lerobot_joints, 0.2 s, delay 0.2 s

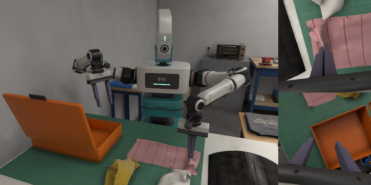R joints 137 73 -106 118 -62 94 -4, 370 -284 203, 16 21 -97, 78 -62 -1, 60. L joints 111 31 -116 88 -71 76 40, 512 171 36, 0 0 -100, -18 -98 0, 2. Torso joints 403. Base. Camera 1317 96 629, -92 -19 -34, -19 98 -1
{"right_j1.pos": 137.4, "right_j2.pos": 73.2, "right_j3.pos": -106.1, "right_j4.pos": 118.2, "right_j5.pos": -62.3, "right_j6.pos": 94.3, "right_j7.pos": -3.8, "right_grip.pos": 47, "left_j1.pos": 110.6, "left_j2.pos": 31.1, "left_j3.pos": -116.0, "left_j4.pos": 87.8, "left_j5.pos": -71.3, "left_j6.pos": 76.3, "left_j7.pos": 40.1, "left_grip.pos": 1, "t1.pos": 403.5, "forward.pos": 0.0, "left.pos": 0.0, "turn_left.pos": 0.0}

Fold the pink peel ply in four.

{"right_j1.pos": 137.3, "right_j2.pos": 73.1, "right_j3.pos": -106.1, "right_j4.pos": 118.1, "right_j5.pos": -62.3, "right_j6.pos": 94.2, "right_j7.pos": -3.8, "right_grip.pos": 47, "left_j1.pos": 109.0, "left_j2.pos": 30.4, "left_j3.pos": -116.4, "left_j4.pos": 87.9, "left_j5.pos": -72.4, "left_j6.pos": 74.5, "left_j7.pos": 41.0, "left_grip.pos": 0, "t1.pos": 403.5, "forward.pos": 0.0, "left.pos": -0.1, "turn_left.pos": 0.0}
